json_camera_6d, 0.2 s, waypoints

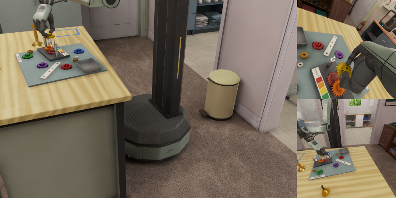R -556 -353 1600, 4 86 50, -30 49 -82, 12, tips 22 34 129, 24 76 131, 8 54 76, -14 51 67. Base. Camera 1418, 2 -85 -52
{"arm": {"position": [-0.556, -0.353, 1.600], "rotation": [0.954, 0.114, -0.276, -0.295, 0.493, -0.818], "gripper": 0.012, "thumb": [0.022, 0.034, 0.129], "index": [0.024, 0.076, 0.131], "middle": [0.008, 0.054, 0.076], "ring": [-0.014, 0.051, 0.067]}, "base": [0.000, 0.000, 0.000]}

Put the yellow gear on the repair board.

{"arm": {"position": [-0.601, -0.302, 1.571], "rotation": [0.951, 0.120, -0.285, -0.307, 0.492, -0.815], "gripper": 0.000, "thumb": [0.023, 0.043, 0.126], "index": [0.026, 0.066, 0.127], "middle": [0.008, 0.053, 0.077], "ring": [-0.014, 0.051, 0.067]}, "base": [0.000, 0.000, 0.000]}
